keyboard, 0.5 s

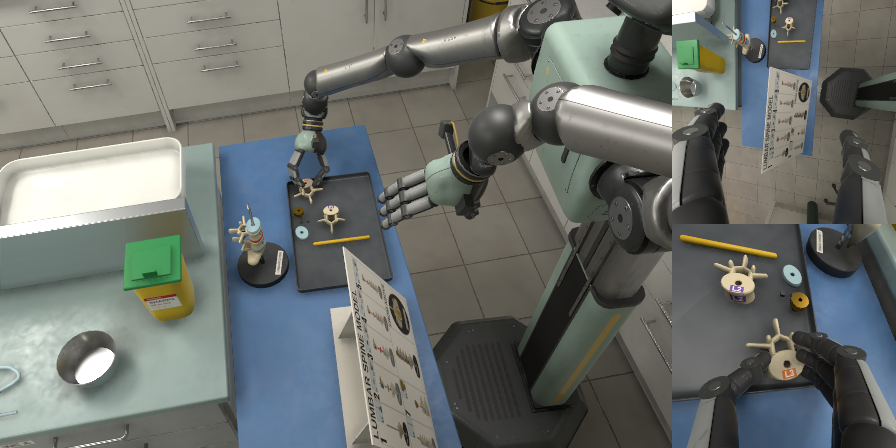R -135 1233 1109, -13 72 -68, -95 -29 -12, 27, tips 0 -24 145, 23 18 146, 0 21 146, -23 25 147. L 121 733 587, -28 93 23, 96 25 13, 126, tips 0 76 145, 23 -74 147, 0 -74 147, -23 -74 147. Base. Camera 1274, -3 79 61, 100 4 0

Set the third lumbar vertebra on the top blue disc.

R> r19 x15
